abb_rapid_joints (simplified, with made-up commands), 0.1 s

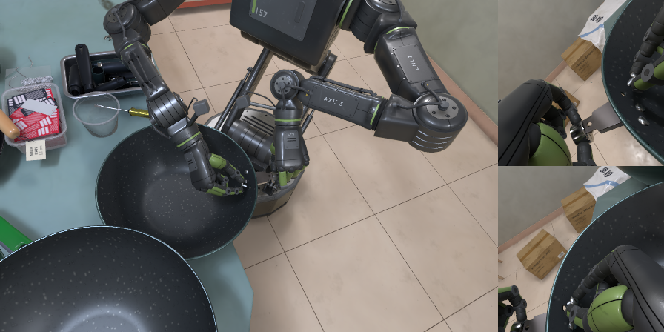R joints 63 19 -74 83 87 -38 54, 492 135 101, -42 76 -50, 91 37 -21, 0, tips 16 37 124, 16 59 126, 6 44 68, -10 41 61, -21 40 55. L joints 91 41 -107 131 45 -107 129, 419 201 84, 11 9 -99, -76 -63 -14, 12, tips 17 -28 106, 18 -64 108, 6 -45 63, -10 -43 57, -22 -42 51. Torso joints 275. Camera 849 244 750, -53 -15 -83, -48 86 16
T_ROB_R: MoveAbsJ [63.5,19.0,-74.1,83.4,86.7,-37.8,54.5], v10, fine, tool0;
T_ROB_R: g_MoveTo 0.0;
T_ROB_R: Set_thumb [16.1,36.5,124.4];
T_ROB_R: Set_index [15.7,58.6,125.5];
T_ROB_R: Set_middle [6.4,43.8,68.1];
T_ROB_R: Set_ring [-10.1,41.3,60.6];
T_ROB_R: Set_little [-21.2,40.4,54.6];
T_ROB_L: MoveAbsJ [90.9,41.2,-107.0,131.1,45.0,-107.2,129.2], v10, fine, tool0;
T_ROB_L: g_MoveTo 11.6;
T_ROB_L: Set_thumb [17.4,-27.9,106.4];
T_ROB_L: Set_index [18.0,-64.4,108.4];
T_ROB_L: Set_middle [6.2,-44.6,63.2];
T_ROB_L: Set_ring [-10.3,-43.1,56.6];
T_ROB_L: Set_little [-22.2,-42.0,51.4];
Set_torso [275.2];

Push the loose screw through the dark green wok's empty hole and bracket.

T_ROB_R: MoveAbsJ [63.3,18.9,-74.3,83.5,86.3,-37.5,54.9], v10, fine, tool0;
T_ROB_R: Set_thumb [15.6,40.7,123.3];
T_ROB_R: Set_index [16.7,52.6,124.5];
T_ROB_R: Set_middle [6.3,43.7,68.7];
T_ROB_R: Set_ring [-10.4,40.8,61.2];
T_ROB_R: Set_little [-20.7,40.3,54.5];
T_ROB_L: MoveAbsJ [90.9,41.1,-106.9,131.2,45.0,-107.2,129.2], v10, fine, tool0;
T_ROB_L: g_MoveTo 0.0;
T_ROB_L: Set_thumb [16.5,-33.8,103.9];
T_ROB_L: Set_index [19.5,-54.6,103.3];
T_ROB_L: Set_middle [6.1,-44.6,63.1];
T_ROB_L: Set_ring [-10.4,-43.2,56.3];
T_ROB_L: Set_little [-21.2,-42.0,50.4];
